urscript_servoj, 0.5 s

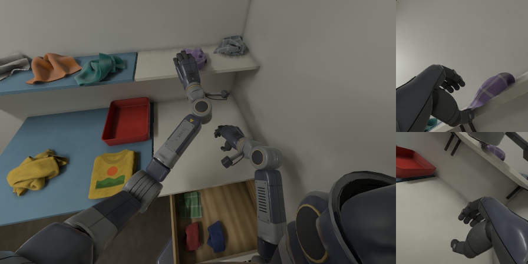R joints 19 -9 -10 124 25 -61 -23, 450 -173 909, 35 16 -92, 91 20 37, 42, tips 15 18 124, 21 75 125, 4 75 125, -13 76 122, -28 77 110. L joints -27 47 -23 63 -80 -54 80, 691 -74 1120, 92 13 -38, -37 -6 -93, 52, tips 15 -13 125, 21 -80 126, 4 -80 126, -12 -81 121, -27 -82 109. Torso joints 586. Base. Head -10 52. Camera 112 -19 1440, 60 -10 -79, -17 -98 0
servoj([0.3381, -0.1645, -0.1683, 2.1680, 0.4364, -1.0704, -0.4049]) # right
rq_move(144) # right
set_thumb([0.015, 0.018, 0.124]) # right
set_index([0.021, 0.075, 0.125]) # right
set_middle([0.004, 0.075, 0.125]) # right
set_ring([-0.013, 0.076, 0.122]) # right
set_little([-0.028, 0.077, 0.110]) # right
servoj([-0.4681, 0.8161, -0.3932, 1.1083, -1.3877, -0.9406, 1.3972]) # left
rq_move(116) # left
set_thumb([0.015, -0.013, 0.125]) # left
set_index([0.021, -0.080, 0.126]) # left
set_middle([0.004, -0.080, 0.126]) # left
set_ring([-0.012, -0.081, 0.121]) # left
set_little([-0.027, -0.082, 0.109]) # left
set_torso([0.586])
set_base([0.000, 0.000, 0.0000])
set_head([-0.1741, 0.9064])

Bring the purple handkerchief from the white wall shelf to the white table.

rq_move(143) # right
set_little([-0.028, 0.078, 0.110]) # right
servoj([-0.4691, 0.8149, -0.3946, 1.1066, -1.3902, -0.9425, 1.4010]) # left
rq_move(147) # left
set_thumb([0.015, -0.018, 0.125]) # left
set_index([0.021, -0.073, 0.126]) # left
set_middle([0.004, -0.074, 0.126]) # left
set_ring([-0.012, -0.076, 0.121]) # left
set_little([-0.027, -0.078, 0.109]) # left
